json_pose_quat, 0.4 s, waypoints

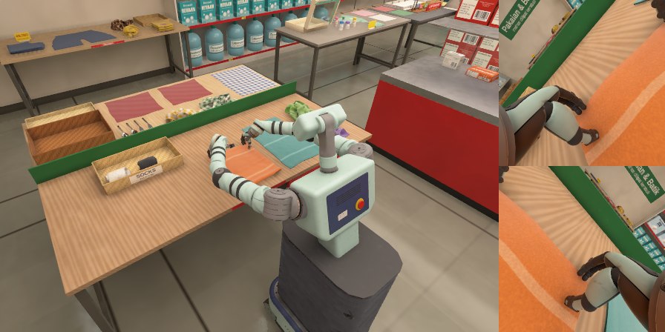R 776 -86 764, 0 0 -100, 100 0 0, 40, tips 13 12 104, 18 65 105, 4 65 105. L 774 138 765, 1 0 -100, -100 1 -1, 40, tips 13 -13 104, 18 -65 105, 4 -66 106. Base. Camera -413 749 1814, 62 -45 -64, -58 -81 0
{"right": {"position": [0.776, -0.086, 0.764], "rotation": [0.001, 0.707, 0.707, 0.002], "gripper": 0.040, "thumb": [0.013, 0.012, 0.104], "index": [0.018, 0.065, 0.105], "middle": [0.004, 0.065, 0.105]}, "left": {"position": [0.774, 0.138, 0.765], "rotation": [0.001, -0.705, 0.709, -0.003], "gripper": 0.040, "thumb": [0.013, -0.013, 0.104], "index": [0.018, -0.065, 0.105], "middle": [0.004, -0.066, 0.106]}, "base": [0.000, 0.000, 0.000]}

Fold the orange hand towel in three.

{"right": {"position": [0.773, -0.086, 0.761], "rotation": [0.004, 0.707, 0.707, 0.005], "gripper": 0.027, "thumb": [0.012, 0.019, 0.104], "index": [0.018, 0.059, 0.105], "middle": [0.004, 0.057, 0.105]}, "left": {"position": [0.770, 0.139, 0.761], "rotation": [0.003, -0.706, 0.708, -0.006], "gripper": 0.026, "thumb": [0.012, -0.019, 0.104], "index": [0.018, -0.057, 0.105], "middle": [0.004, -0.056, 0.106]}}
